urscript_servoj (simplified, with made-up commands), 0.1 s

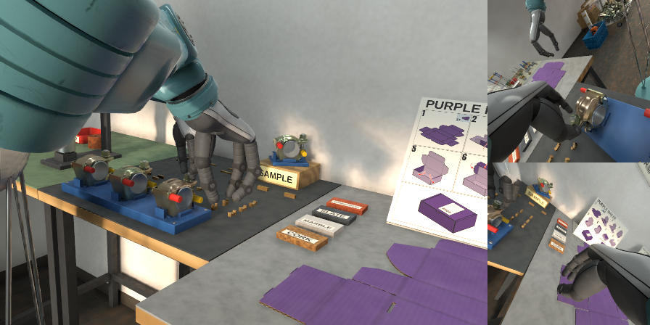R joints 40 53 -66 130 21 -74 63, 396 -179 147, 1 0 -100, 98 18 1, 16, tips 15 31 124, 21 62 125, 4 63 125. L joints 50 36 -67 92 80 -56 -42, 432 94 99, 0 0 -100, -11 99 0, 16, tips 14 -25 124, 15 -68 125, 6 -43 72. Torso joints 401. Base. Camera 181 -684 335, 42 87 -25, 90 -42 6
right: servoj([0.7032, 0.9243, -1.1467, 2.2624, 0.3735, -1.2876, 1.0924])
right: rq_move(212)
right: set_thumb([0.015, 0.031, 0.124])
right: set_index([0.021, 0.062, 0.125])
right: set_middle([0.004, 0.063, 0.125])
left: servoj([0.8764, 0.6287, -1.1727, 1.6031, 1.3927, -0.9751, -0.7276])
left: rq_move(214)
left: set_thumb([0.014, -0.025, 0.124])
left: set_index([0.015, -0.068, 0.125])
left: set_middle([0.006, -0.043, 0.072])
set_torso([0.401])
set_base([0.000, 0.000, 0.0000])

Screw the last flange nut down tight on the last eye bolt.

right: rq_move(211)
right: set_index([0.021, 0.063, 0.125])
left: servoj([0.9143, 0.6625, -1.1505, 1.6777, 1.4062, -1.0253, -0.6705])
left: rq_move(213)
left: set_thumb([0.015, -0.025, 0.124])
left: set_middle([0.006, -0.043, 0.074])
